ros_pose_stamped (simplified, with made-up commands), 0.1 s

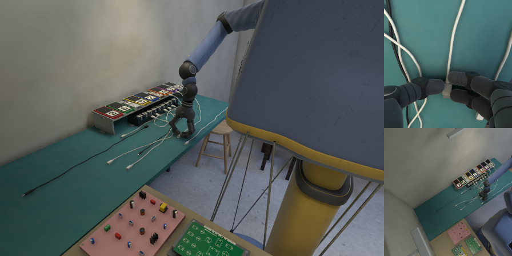R 516 -185 5, 11 13 -99, -99 -8 -12, 6, tips 0 -17 158, 15 9 160, -15 14 160. Base. Camera -7 686 629, 40 -77 -49, -87 -49 5
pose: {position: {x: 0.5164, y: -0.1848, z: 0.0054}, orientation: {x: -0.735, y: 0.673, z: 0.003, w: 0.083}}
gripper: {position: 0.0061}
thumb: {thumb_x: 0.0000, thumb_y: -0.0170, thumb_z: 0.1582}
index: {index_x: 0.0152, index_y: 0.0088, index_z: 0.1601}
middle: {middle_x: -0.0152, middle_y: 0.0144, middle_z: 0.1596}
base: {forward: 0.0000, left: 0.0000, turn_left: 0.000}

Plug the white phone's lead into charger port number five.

pose: {position: {x: 0.5160, y: -0.1853, z: 0.0110}, orientation: {x: -0.734, y: 0.674, z: 0.003, w: 0.083}}
gripper: {position: 0.0000}
thumb: {thumb_x: 0.0000, thumb_y: -0.0056, thumb_z: 0.1514}
index: {index_x: 0.0152, index_y: -0.0008, index_z: 0.1546}
middle: {middle_x: -0.0152, middle_y: 0.0049, middle_z: 0.1545}
